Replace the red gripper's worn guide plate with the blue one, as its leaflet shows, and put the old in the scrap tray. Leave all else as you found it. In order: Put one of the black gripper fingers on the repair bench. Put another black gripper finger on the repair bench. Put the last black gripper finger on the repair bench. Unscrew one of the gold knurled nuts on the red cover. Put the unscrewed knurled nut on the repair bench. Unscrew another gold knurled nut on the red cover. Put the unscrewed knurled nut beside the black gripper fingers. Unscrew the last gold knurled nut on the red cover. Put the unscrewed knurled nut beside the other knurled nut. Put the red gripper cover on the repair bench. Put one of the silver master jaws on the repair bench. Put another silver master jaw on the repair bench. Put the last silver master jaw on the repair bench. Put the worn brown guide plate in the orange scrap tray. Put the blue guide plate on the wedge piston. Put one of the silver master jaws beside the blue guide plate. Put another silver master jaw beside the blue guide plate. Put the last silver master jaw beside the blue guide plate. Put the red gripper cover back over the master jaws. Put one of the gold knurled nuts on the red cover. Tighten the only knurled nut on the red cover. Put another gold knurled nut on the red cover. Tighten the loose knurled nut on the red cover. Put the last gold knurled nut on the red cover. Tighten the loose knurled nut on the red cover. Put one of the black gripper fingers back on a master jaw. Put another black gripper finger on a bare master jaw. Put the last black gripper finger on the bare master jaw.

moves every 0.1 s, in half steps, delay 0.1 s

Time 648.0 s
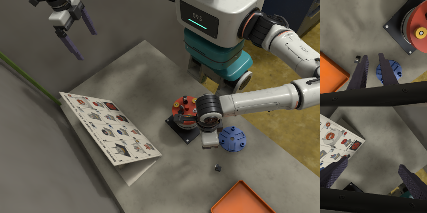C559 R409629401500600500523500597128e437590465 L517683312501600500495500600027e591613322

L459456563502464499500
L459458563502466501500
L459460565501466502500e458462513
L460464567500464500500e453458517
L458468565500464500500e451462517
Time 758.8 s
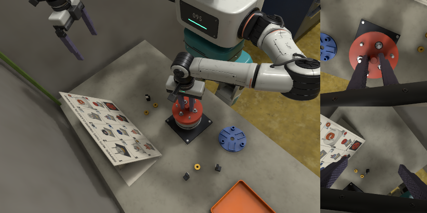C559 R409629401500600500523500597128e437590465 L502682351500600500406500535027e572606323

hold
hold
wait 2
L500488500
L500476500
L500464500
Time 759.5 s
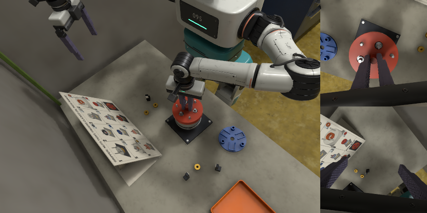C559 R409629401500600500523500597128e437590465 L502681351500600500406500535017e572606323

L501456502
L497452505
L494452516
L484462542
L475476567
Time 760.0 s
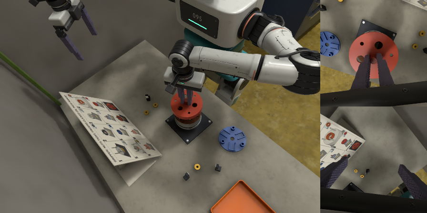C559 R409629401500600500523500597128e437590465 L502669352500600500406500535017e572602325

L467492585500502500500e437468527
L465506592e428472534
L466524590e428484532
L470538587502502499500
L473554578
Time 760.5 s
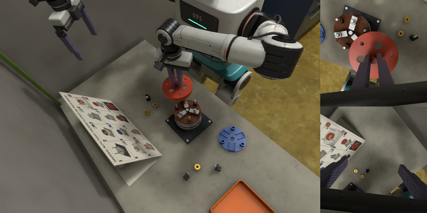C559 R409629402500600500523500597128e437590465 L494668372500600499407500536017e554595332

L475566569
L480578555
L483586544
L487592530501502502500
L493592519
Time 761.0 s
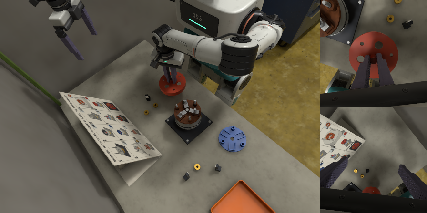C559 R408629401500600500523500597128e437590465 L487686391501600500407501537017e535600340

L499578511
L499558504
L500538500
L500524500
hold
